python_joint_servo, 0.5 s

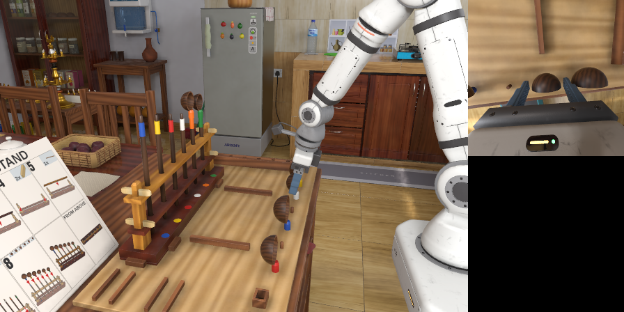R joints 35 17 132 -3 17 -28, 413 -247 63, 20 -16 -97, -8 -99 14, 70. Torso joints 433. Base. Camera 393 785 542, 17 -92 -36, -98 -18 -1
arm.servo_j([0.604, 0.290, 2.308, -0.049, 0.289, -0.489])
arm.gripper.move(0.070)
torso.move(0.433)
base.move(0.000, 0.000, 0.000)

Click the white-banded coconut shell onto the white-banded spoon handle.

arm.servo_j([0.605, 0.290, 2.307, -0.051, 0.289, -0.489])
arm.gripper.move(0.046)
